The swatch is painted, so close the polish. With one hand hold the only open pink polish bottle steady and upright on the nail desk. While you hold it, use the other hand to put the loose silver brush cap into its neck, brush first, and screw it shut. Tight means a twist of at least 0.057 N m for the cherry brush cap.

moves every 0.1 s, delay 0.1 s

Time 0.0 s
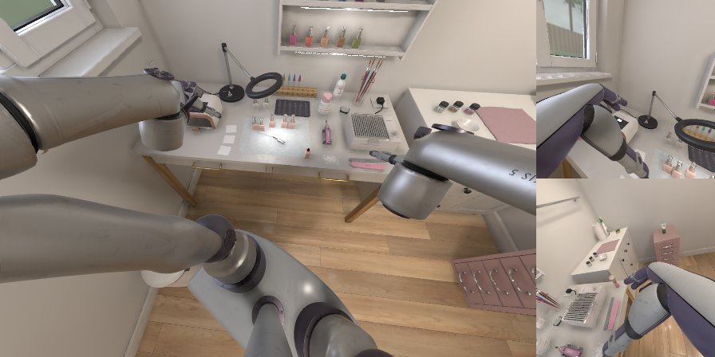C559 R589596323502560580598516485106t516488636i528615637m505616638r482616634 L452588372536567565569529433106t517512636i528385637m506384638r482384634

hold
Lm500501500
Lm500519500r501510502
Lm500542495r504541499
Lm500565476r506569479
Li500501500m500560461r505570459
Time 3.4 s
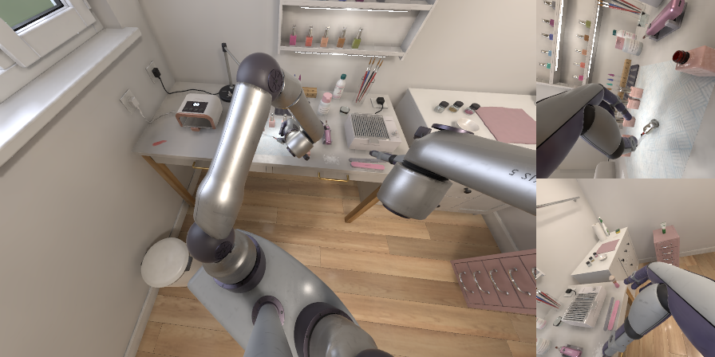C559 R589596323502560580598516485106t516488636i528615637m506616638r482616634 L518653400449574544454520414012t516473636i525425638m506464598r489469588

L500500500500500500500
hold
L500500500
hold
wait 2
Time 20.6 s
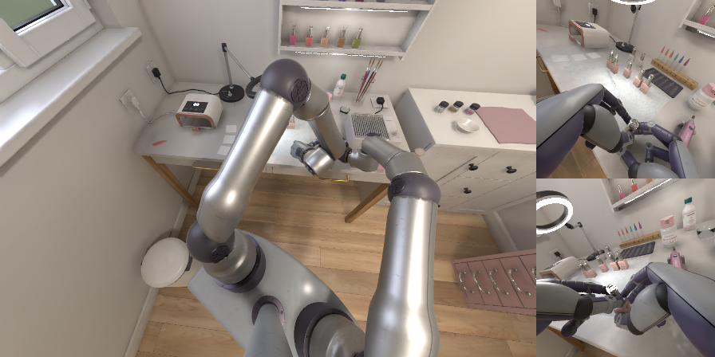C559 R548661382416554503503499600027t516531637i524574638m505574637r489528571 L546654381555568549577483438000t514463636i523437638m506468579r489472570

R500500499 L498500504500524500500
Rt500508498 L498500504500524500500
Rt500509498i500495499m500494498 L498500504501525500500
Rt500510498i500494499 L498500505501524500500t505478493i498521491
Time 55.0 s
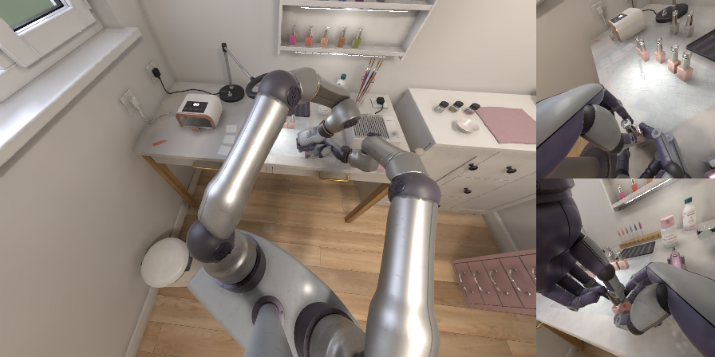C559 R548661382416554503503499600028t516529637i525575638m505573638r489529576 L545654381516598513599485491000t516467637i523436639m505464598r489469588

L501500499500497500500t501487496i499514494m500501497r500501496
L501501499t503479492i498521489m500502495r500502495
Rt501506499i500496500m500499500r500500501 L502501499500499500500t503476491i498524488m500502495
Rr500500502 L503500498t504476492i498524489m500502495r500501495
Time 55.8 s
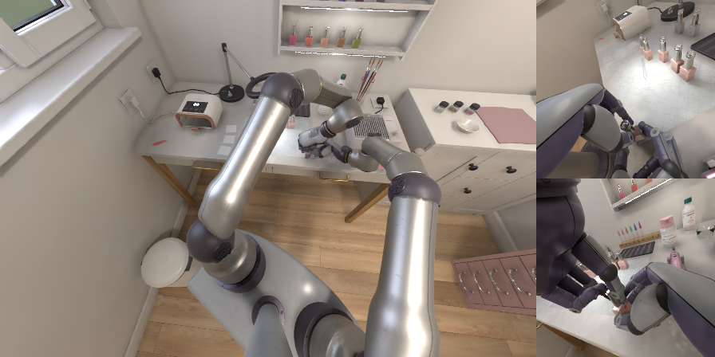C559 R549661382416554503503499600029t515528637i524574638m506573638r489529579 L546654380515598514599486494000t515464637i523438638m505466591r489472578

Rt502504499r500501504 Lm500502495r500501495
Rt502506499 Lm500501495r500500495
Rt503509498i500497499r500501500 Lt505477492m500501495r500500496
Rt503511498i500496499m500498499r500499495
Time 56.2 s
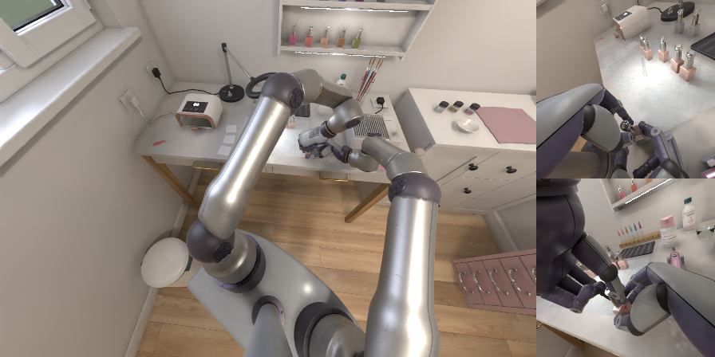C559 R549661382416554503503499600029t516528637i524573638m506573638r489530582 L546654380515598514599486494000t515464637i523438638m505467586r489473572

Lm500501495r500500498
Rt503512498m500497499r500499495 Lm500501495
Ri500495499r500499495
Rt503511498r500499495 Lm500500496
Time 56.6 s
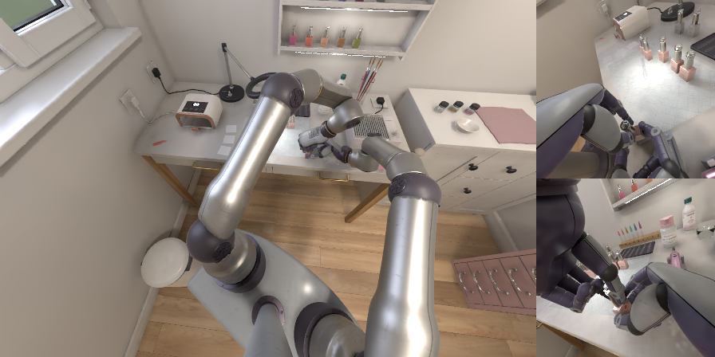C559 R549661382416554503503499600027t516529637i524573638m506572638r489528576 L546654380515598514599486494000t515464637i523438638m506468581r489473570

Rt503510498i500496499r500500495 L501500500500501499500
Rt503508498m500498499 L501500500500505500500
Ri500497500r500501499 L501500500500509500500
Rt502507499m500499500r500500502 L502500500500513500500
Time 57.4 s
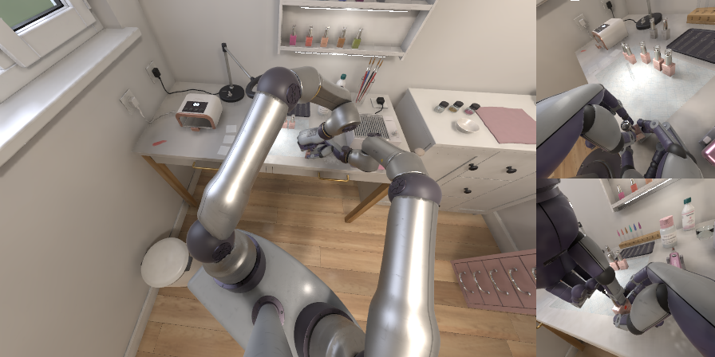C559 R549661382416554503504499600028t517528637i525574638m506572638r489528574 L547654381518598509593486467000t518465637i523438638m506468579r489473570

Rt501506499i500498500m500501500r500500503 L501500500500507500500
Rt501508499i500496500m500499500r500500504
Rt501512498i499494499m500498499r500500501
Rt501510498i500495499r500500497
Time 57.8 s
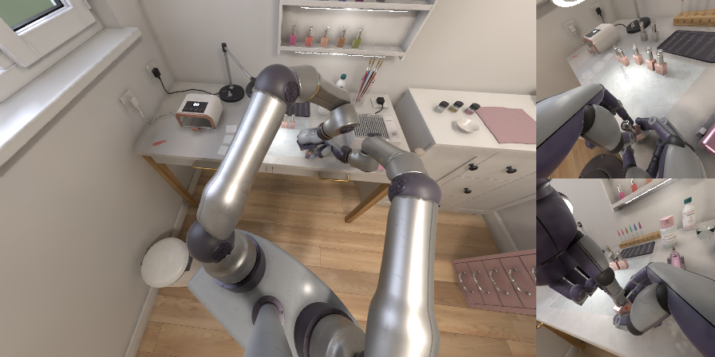C559 R549661382416554503503499600029t517528637i524574639m506573638r489528577 L547654381519598508591486462000t517465637i523438638m506468579r489473570

Rt501508498i500497499
Rt501506499i500498499m500499500r500500499
Rr500500503
Ri500497499r500500504
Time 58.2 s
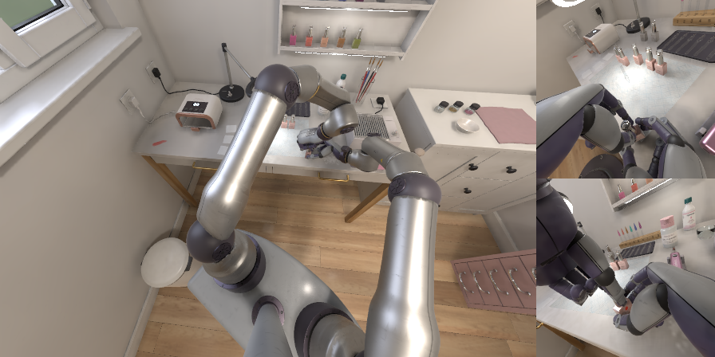C559 R549661382416554503503499600029t517528637i525574638m506573638r489528575 L547654381519598508591486462000t517465637i523438638m505468579r489473570

Rt501509498r500500502
Rt501508498
Rt501505499i500498500
Rt500501500i500499500m500499500 L500501500499498500500
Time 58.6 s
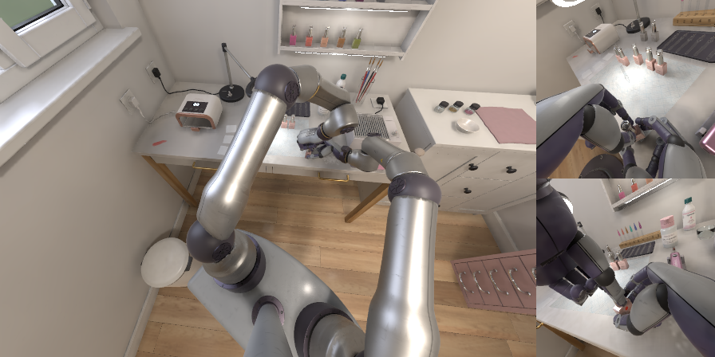C559 R549661382416554503503499600029t517528637i525574638m505573638r489528577 L547654381519598508591486462000t517465637i523438638m505468579r489473570

Rt500499500i500501500m500501500 L500501500499496500500
Rt500498500i500502500m500502500 L500500500500496500500
Rt500498500i500503500m500503500 L500500499500496499500
Rt500498500i500503500m500503500 L501500499500495499500
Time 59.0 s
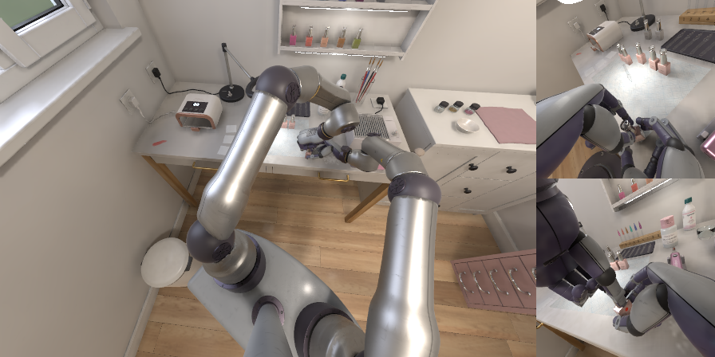C559 R548661382416554503503499600034t516525637i525576638m505575638r489528577 L547654380518598508593485467000t515464637i523439638m506468579r489473570

Rt501494500i501506500m500507500r500500503 L501500500500495500500t506476492
Rt501495499r500501507 L500500500500495500500
Rt500497499r500502508 L500500499500493500500
Rr500502507 L501500499500490500500
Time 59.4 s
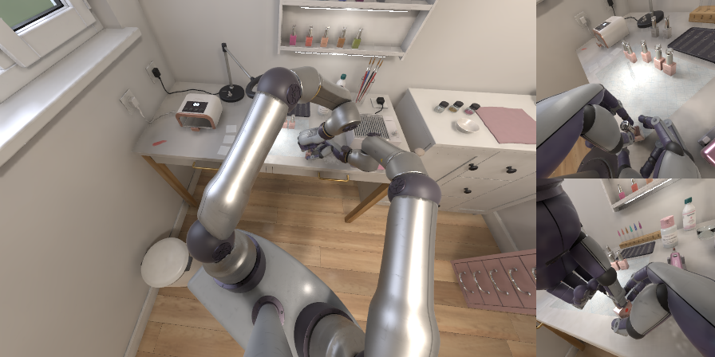C559 R549661382416554503503499600045t517520637i525582638m506582638r489530584 L547654380518598511596485478000t514464637i523439638m505468579r489473570

Rt500501500r500501505 L501500499500487500500t508476491
L501500499500485500500
L501500499500485500500
L501500499500488500500
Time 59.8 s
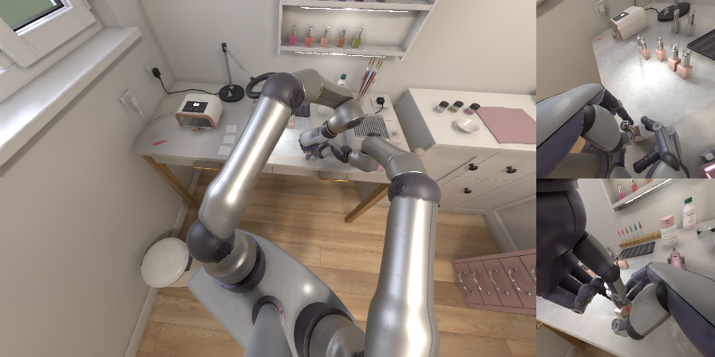C559 R549661382416554503503499600045t517521637i525582638m505582638r489530588 L547654380515598514599485497000t515464636i523438638m506468579r489473570

L501500499500490500500
L501500499500493500500
L500500500500496500500
L500500500
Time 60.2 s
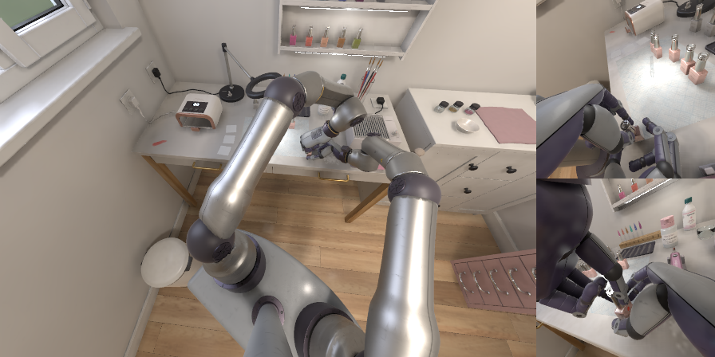C559 R548661382416554503503499600045t517521637i525582638m506582638r489530588 L548654380513598516599485508000t515464636i523438638m505468579r489473570

hold
hold
hold
hold
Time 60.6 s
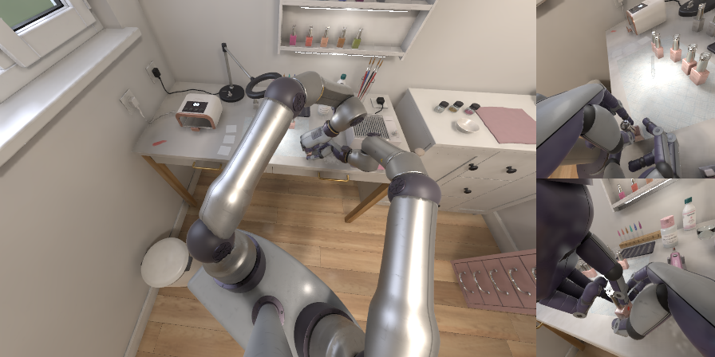C559 R549661382416554503503499600045t517521637i525582638m505582638r489530588 L548654380513598516599485508000t515464636i523438638m505468579r489473570

Lt509477491i498525488
hold
hold
hold
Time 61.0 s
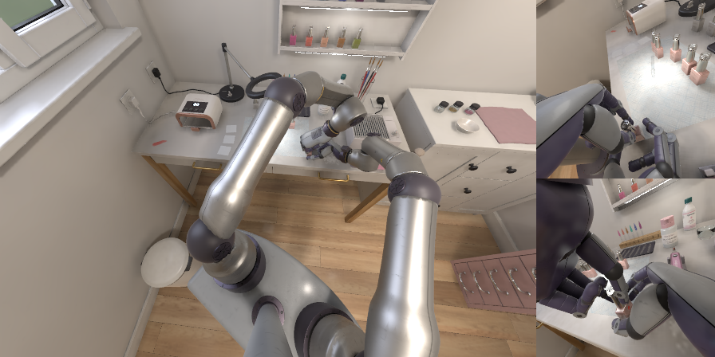C559 R549661382416554503503499600045t517521637i525582638m506582638r489530588 L548654380513598516599485508000t517465636i523438638m505468579r489473570

hold
hold
R501500499t500501500i500498500 L500500500500500502500
R502500499t500507499i500496499m500497499r500500499 L501500500501500505500
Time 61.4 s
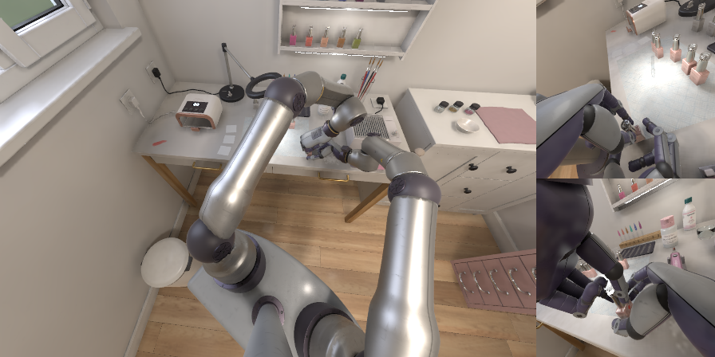C559 R549661382416554503503499600044t517521637i525582638m506582638r489530588 L547654380512598516599487508000t517465636i523438638m506468579r489473570

R503500499t500502500i500498500m500498500r500501501 L502501500502500505500
R503500499t500507499i500496499m500496499r500500499 L501501499501500505500
Rt500498500i500501500m500500501r500500501
hold
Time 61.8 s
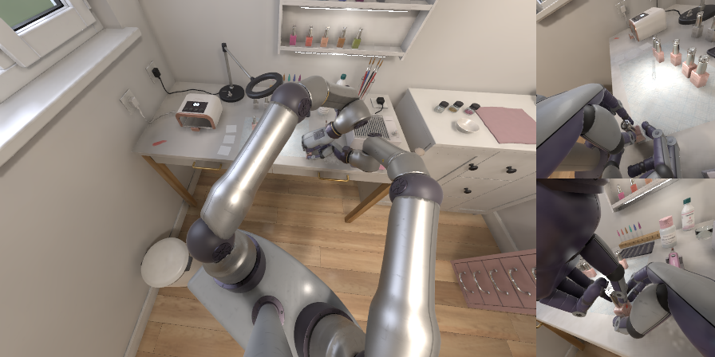C559 R550661382416554503503499600035t517526636i525578637m505579637r489530587 L548654380505598517599493508000t517465636i523438638m505468579r489473570

hold
hold
Rt500502501i500498501m500497500
Rt500504500i500496500m500494499
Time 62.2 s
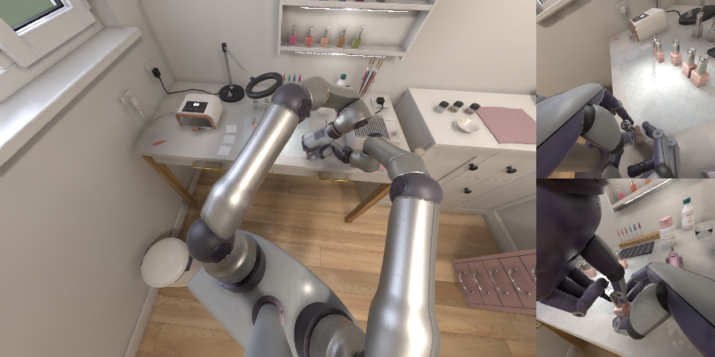C559 R550661382416554503503499600040t517523636i525580638m505579638r489530588 L548654380505598517599493508000t517465636i523438638m506468579r489473570

Rt500504500i500495500
Rt500505500i499494500m500495500
Rm500497500
Rt500503500
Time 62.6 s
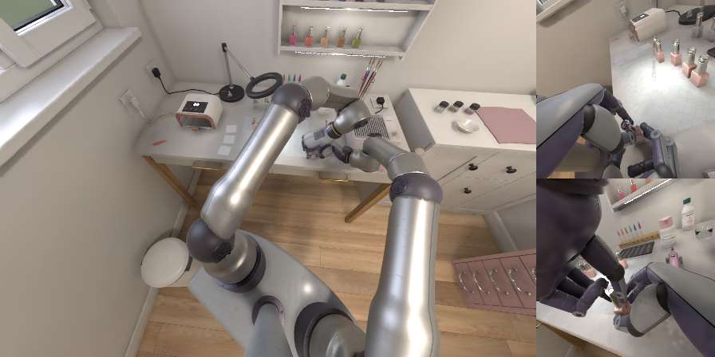C559 R550661382416554503503499600029t517528637i524573638m506574638r489530588 L548654379505598517599493508000t517465636i523438638m506468579r489473570

Rt500506499i500497499m500497499r500500499
Rt501519494i499490497m500491496r500499496
Rt503530490i499485495m500485494r500498495
Rt502526491i499487495m500487494r500499495 Lt505476492
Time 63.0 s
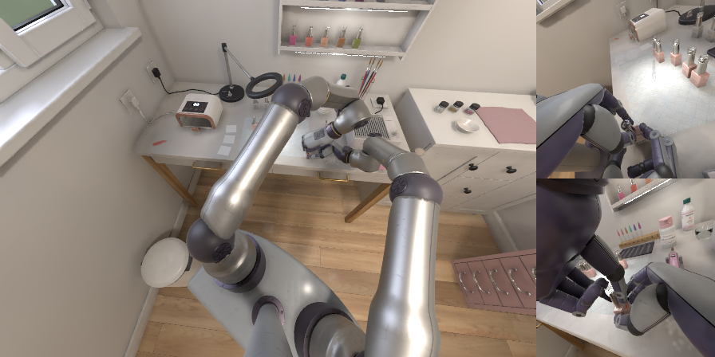C559 R550661382416554503503499600026t517530636i524572638m506573637r489529585 L548654380505598517599493508000t517465636i523438638m505468579r489473570

Rt502525492i499486496m500486495r500499495
Rt502523492i499487496m500487495r500499495
Rt502522493i499488497m500488496r500499495
Rt501519494i499490497m500490496r500499495
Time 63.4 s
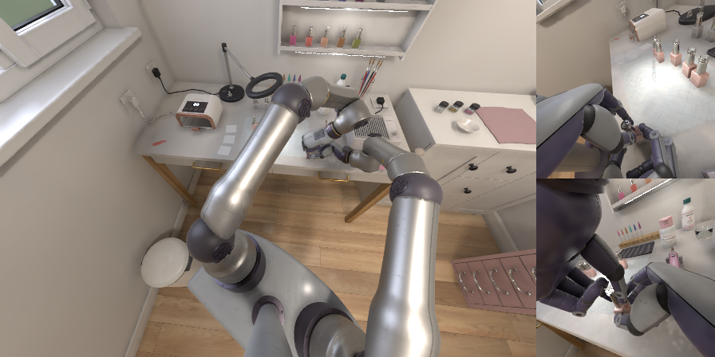C559 R550661382416554503503499600025t517530636i524572638m505572637r489528579 L548654380505598517599493508000t517465637i523439638m505468579r489473570

Rt501518495i499491498m500491497r500499495
Rt501516496m500492497r500499495
Rt501515496i499492498r500500495
Rt501514496i499493498m500493497
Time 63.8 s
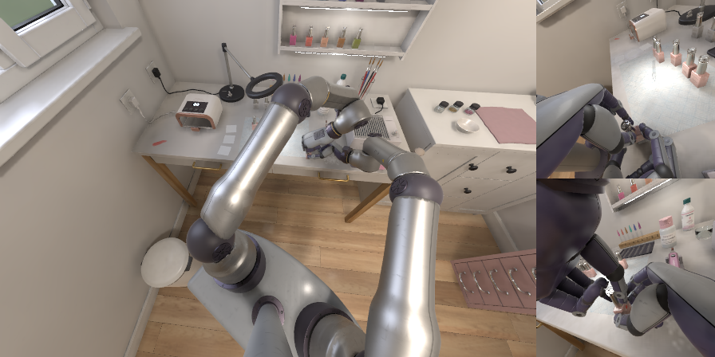C559 R550661382416554503503499600026t517529637i524572638m506572638r489527573 L548654380505598517599493508000t517465637i523439638m505468579r489473570

Rt501513497m500493498r500501497
Rm500494498 L500500500501504500500
Rm500493498 L500500501501509500500
L499500501500512500500
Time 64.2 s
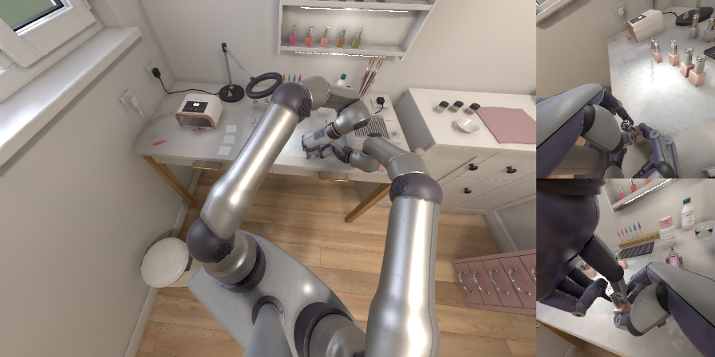C559 R550661382416554503503499600026t517529637i524572638m505572638r489528570 L548654380507598517600493502000t517465637i523439638m506468579r489473570

L499500500500515500500
L499500500500516501500
L500500501500516501500
L500500501500513500500t503475491i498523489
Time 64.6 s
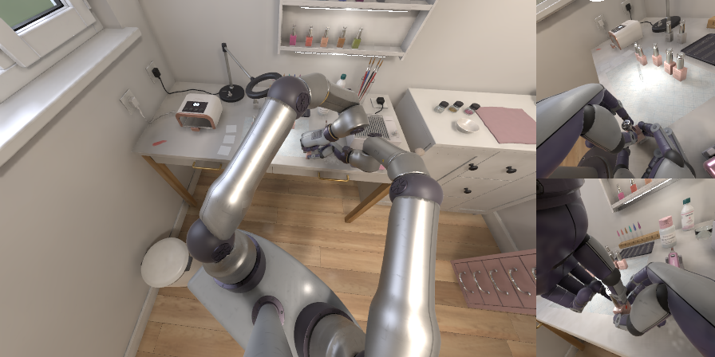C559 R550661382416554503504499600026t518529637i524572638m506571638r489528570 L547654380510598515597494477000t520466637i523439638m506468579r489473570

Rt499512497i500494499m500495498 L500500500500509500500
L500500500500505500500
Lt501480493i499518492
Lt500484495i499514494
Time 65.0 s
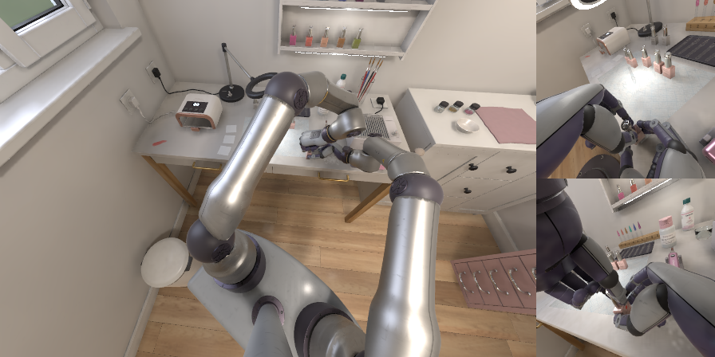C559 R550661382416554503503499600026t517529637i524572638m506572638r489528570 L547654380511598514595494470000t520466637i523439638m505468579r489473570

Rt500511497i500495498m500495498 Lt500482494i498517493
Rt500510498m500496498 Lt500478493i498521491
Ri500496499 Lt501476492i498523490
Rt500513497i500494499m500494498 Lt501475491i498524489
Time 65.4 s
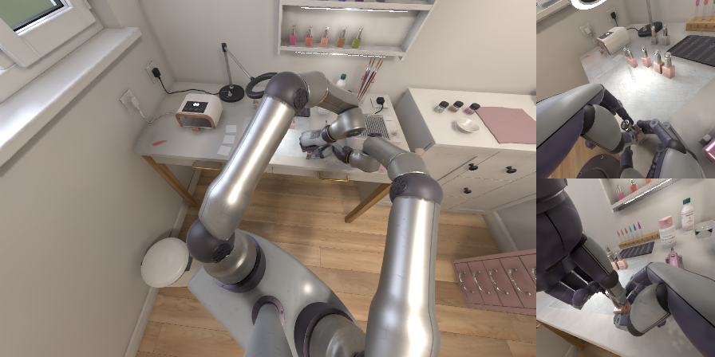C559 R550661382416554503503499600027t517528637i524572638m506572637r489528570 L547654380511598514595493471000t519465637i523438638m506468579r489473570

Rt500519495i499492498m500492497
Rt500518495
L500500500500501500500
Rt500516496m500493498 L500500500500505500500
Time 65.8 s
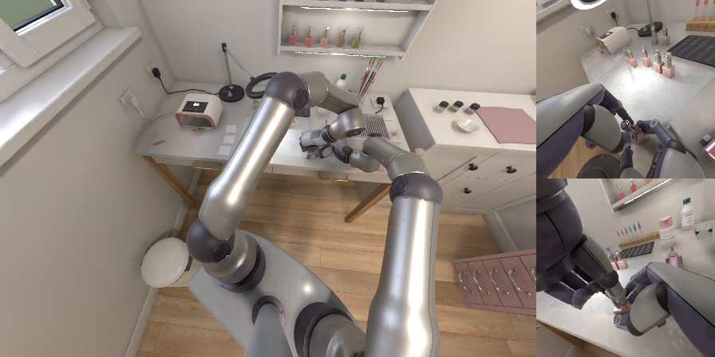C559 R550661382416554503503499600026t517529637i524571638m505571637r489528570 L547654380511598514595493469000t519465637i523438638m505468579r489473570

L499500500500511500500
Rt500515496i500493498 L499500501500514500500
Rm500494498 L499500501500513500500t499476491
Rt500513497i500494499 L500500500500509500500
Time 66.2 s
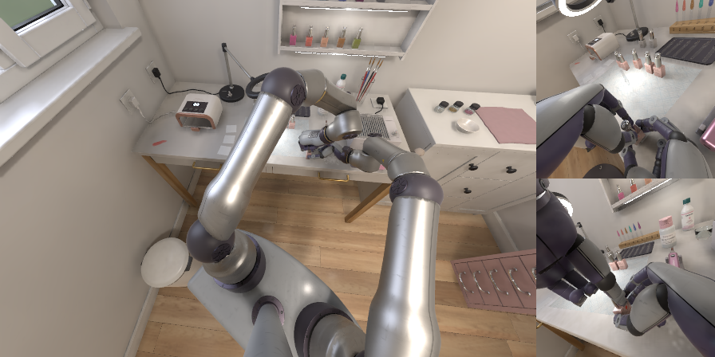C559 R550661382416554503504499600026t517529637i524571638m505571637r489528570 L547654380514598512589493454000t520465637i523439638m505468579r489473570

Rm500495498 L500500500
Rt499512497i500495499
Rm500496499
Rt499510498i500496499m500497499
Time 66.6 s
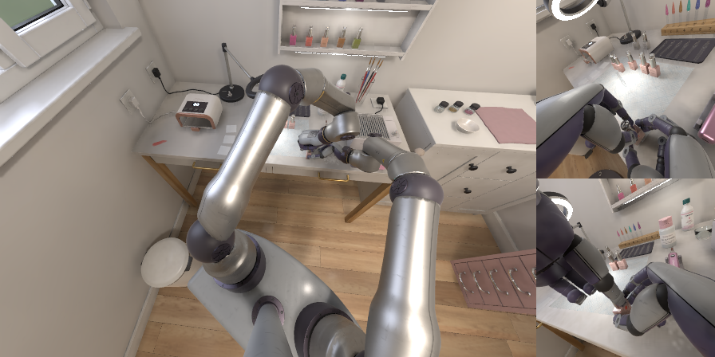C559 R550661382416554503504499600026t517528637i524571638m506571637r489528570 L547654380514598511587493451000t520465637i523438638m506468579r489473570

hold
Rt498509498i500497499 Lt497476491
Rm500498499
hold
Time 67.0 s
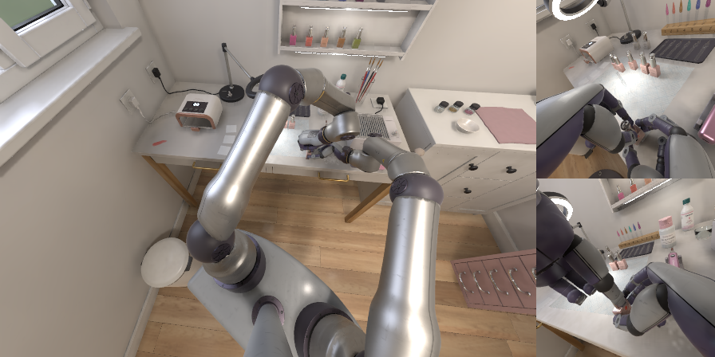C559 R550661382416554503504499600027t517528637i524571638m505571637r489528570 L547654380514598511587493451000t519465637i523439638m505468579r489473570

Rt499511497
Rt499513497i500496499m500496499 L500500500500504500500
Rt499514497i500495499 L500500500500509500500
Rt499515497i500494499m500495499 L499500500500511500500
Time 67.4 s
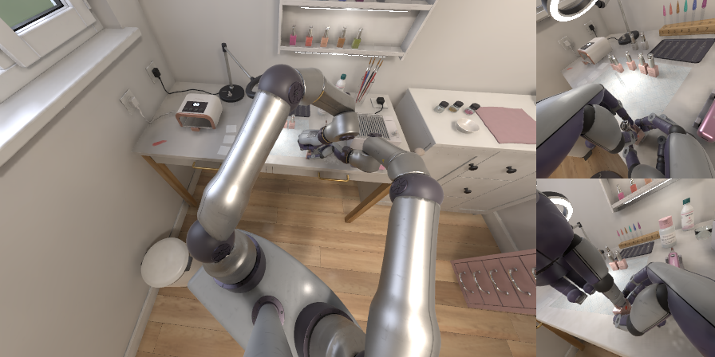C559 R550661382416554503504499600027t517528637i524571638m505571637r489528570 L547654380515598510583493444000t519465637i523438638m505468579r489473570

Rt499514497 L499500501500512500500
Rt498513497i500495499m500497499 L499500501500508500500t496476491i498523489
Rt498510497i500497499m500498499
Rt498508498i500498499m500499500 L500501499500501500500
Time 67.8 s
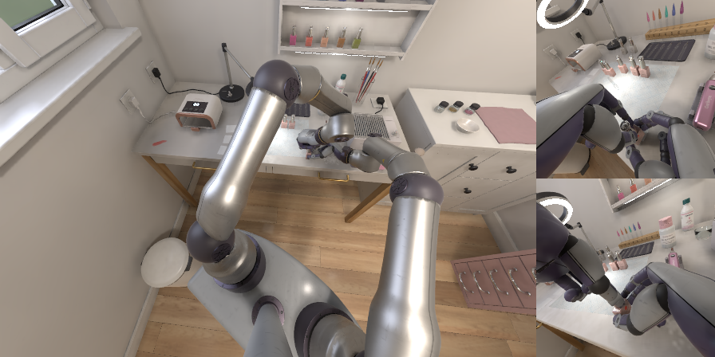C559 R550661382416554503504499600027t517528637i524571638m505571637r489528570 L547654380516598509578493438000t520465637i523439638m505468579r489473570

Rt498506498m500500501r500501501
Rt498508498i500498500r500501503
Rt498511497i500497499m500498499r500500502
Rt498513497i500496499m500497498r500500499
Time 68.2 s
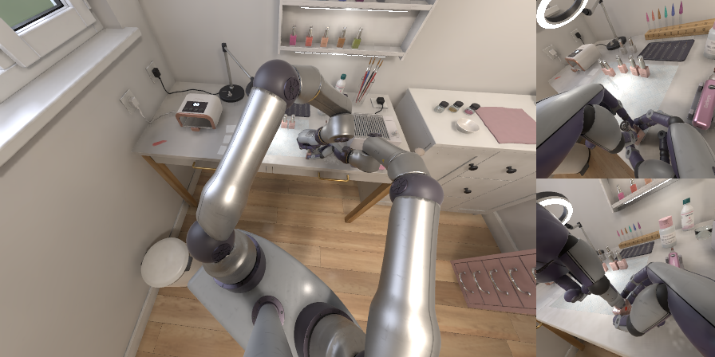C559 R550661382416554503504499600028t517527637i524572638m506571638r489529572 L547654380516598509578493437000t519465637i523439638m505468579r489473570

Rt498512497 Lt495476491
Rt498515497i500494499m500496499
Rt499518495i500493498m500495498 Lt496478492i498521490
Rt499520495i500492498m500494498 Lt498489497i499510496
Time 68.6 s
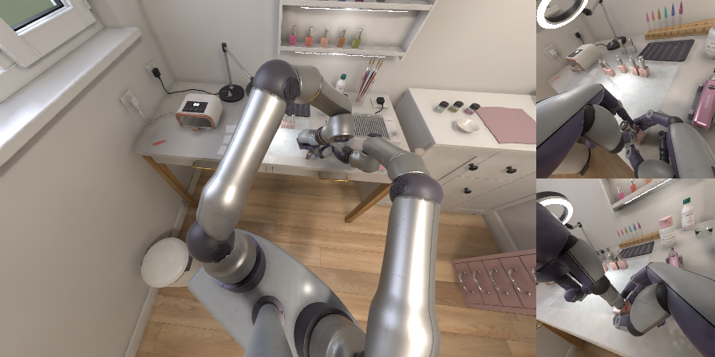C559 R549661382416554503504499600027t517528637i524571638m505571637r489528571 L547654380516598509578493437000t519465637i523439638m506468579r489473570

Rt499517495i500493498m500495498 L500501500500499500500t501500500i500499500
Rt498516496i500494499m500496499 L500501500500498500500t500501500
Rt498514497r500500499 L500501500500497500500t499501500i500499500
L500500500500497500500t498502500i500499500
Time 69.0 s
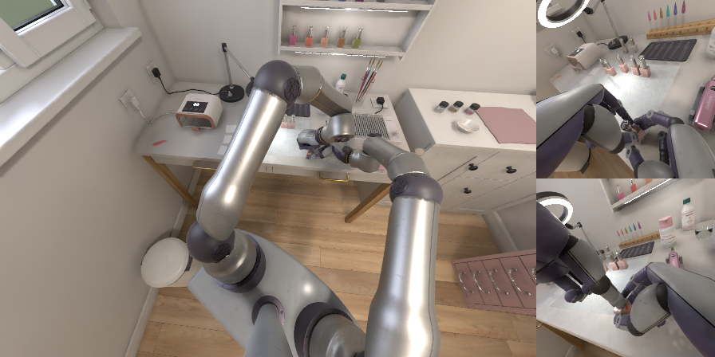C559 R550661382416554503503499600027t516529637i524572638m506572638r489528571 L547654380516598509579493440000t520467637i524436639m506468579r489473570

Rt500512497 L500500500500497500500t498503500i500497500
Rt500510498i500495499m500496498 L499493499t498508499i501488499m500499508r500499508
Rt500508498 L498482498t498512499i502485499m500498513r500499510
Rt500507498i500496499m500497498 L496473494t498508500m500497515r500499512
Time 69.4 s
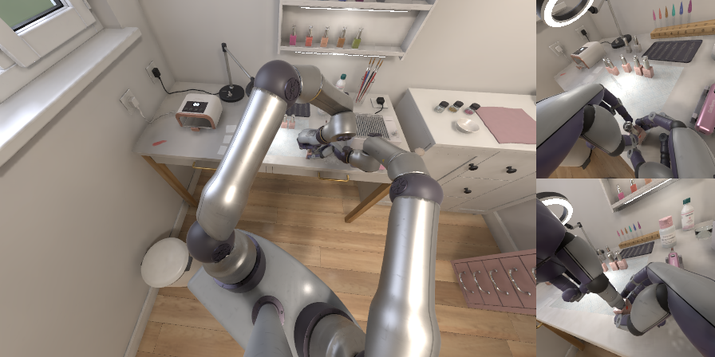C559 R550661382416554503503499600027t516529637i524573638m506572638r489528571 L546649379516598510581493442015t518477637i525424638m506467588r489472578

Rt500506499m500497499r500500501 L493467489t499503500m500497511r500498510
Rt500507499r500500502 L493474490t499499500i500499500m500497507r500498508
Rt501511497i500494498m500494498r500500501 L496488496m500498504
Rt501514496i500493498
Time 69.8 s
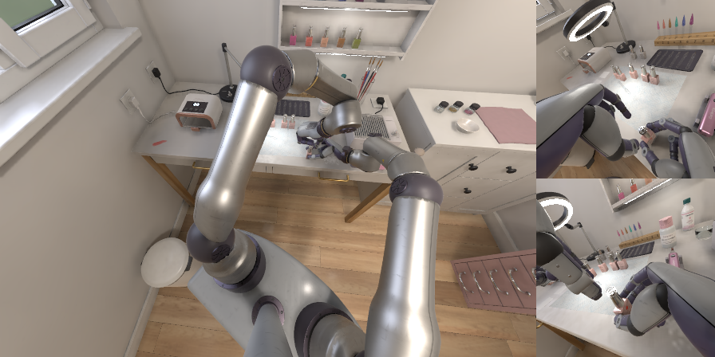C559 R550661382416554503503499600027t516529637i524572638m505572638r489528572 L544641376516598510581493442019t517477637i525421638m505464597r489470587

Rt501513497r500500499
Rt501513497m500493497 Lm500500501
Rt500506499i500497499m500497499 L496492494
Rt500499500i500501500m500501500r500500501 L490479485
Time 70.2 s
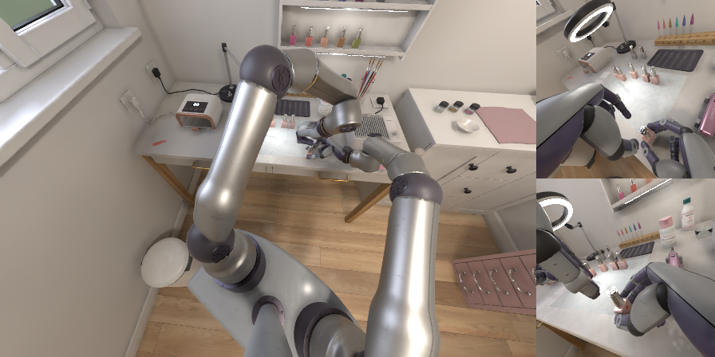C559 R550661382416554503503499600027t516529636i524573638m506572638r489528571 L543639375515598510581493442018t517477637i525421638m505464598r489470588

R501500500t500499500 L488475482
Rt500498500i500502500m500502500 L489481486
R501500500t500498500i500502500m500502500 L493489491
Rt500497500i500503500m500504500 L498496496
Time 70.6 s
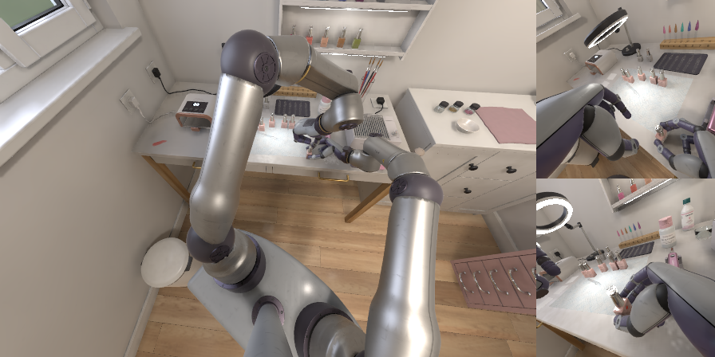C559 R550661382416554503503499600031t516527637i525575638m506575638r489528572 L539631369516598510581493442018t517477637i525421638m505464598r489470588

R507499499t500491500i501509500m500510500r500500507
R516497498t501486500i501514500m500514500r500501510
R524494497t501489500i501512500m500512500r500501511
R529491494r500502509
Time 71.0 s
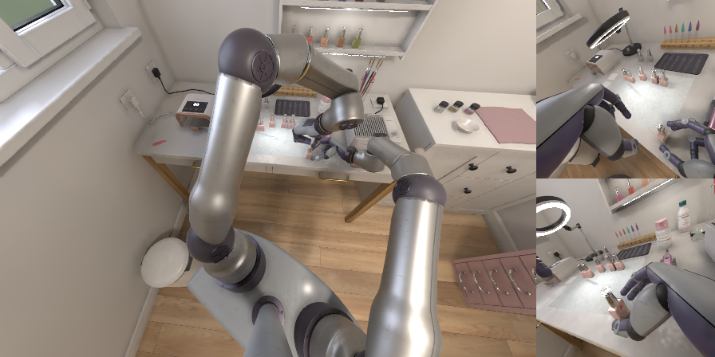C559 R556660381416554503503499600056t516515637i526588638m506588638r489529581 L539631369516598510581493442018t517477637i525421638m505464598r489470588

R531487491r500502506
R528484488t500499500
R521484488r500501502
R515486490
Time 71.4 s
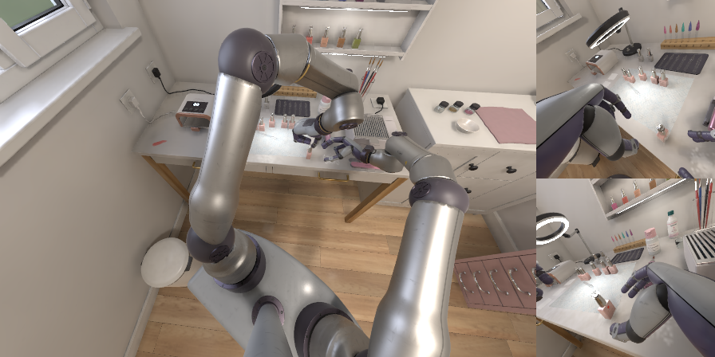C559 R568653376416554503504499600061t517513637i526590638m506590638r489531587 L539631369516598510581493442018t517477637i525421638m505464598r489470588

R507491494
hold
hold
R500500500
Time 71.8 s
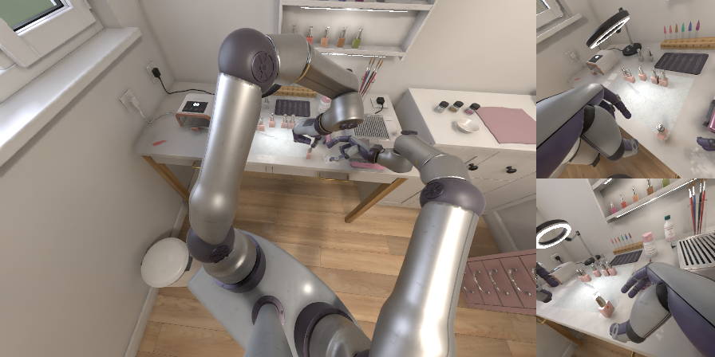C559 R570651375416554503503499600061t517513637i526590638m506590638r489531588 L539631369516598510581493442018t517477637i525421638m505464598r489470588

hold
hold
hold
hold
